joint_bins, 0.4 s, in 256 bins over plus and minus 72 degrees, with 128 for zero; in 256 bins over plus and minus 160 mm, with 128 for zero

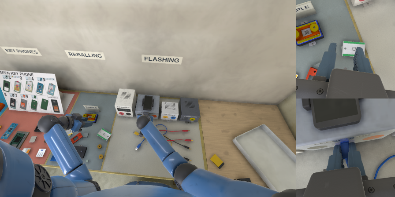R joints -38 16 67 -26 -57 48, 555 59 50, 58 -1 -81, -1 -100 0, 14. L joints 43 -2 114 33 -99 -64, 426 379 179, 49 -28 -83, -50 -86 0, 33. Torso joints 832. Base. Camera 96 7 897, 59 5 -81, 9 -100 0

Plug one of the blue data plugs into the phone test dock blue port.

129 130 124 127 131 129 0 127 129 127 128 128 128 90 128 128 128 128
